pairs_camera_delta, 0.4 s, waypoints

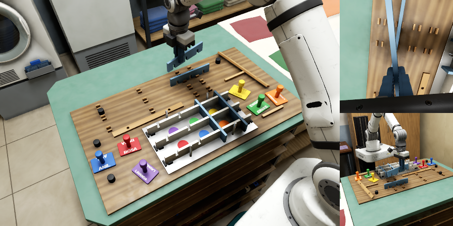R 34 -203 923, 4 63 77, 68 55 -49, 7. Base. Camera 719, -5 -64 -77

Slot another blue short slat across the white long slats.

position x=+15 y=+79 z=-68 rotation rx=-1.6 ry=-17.8 rz=-21.7 grip=-7 | base forward=+0 left=+0 turn_left=+0.0
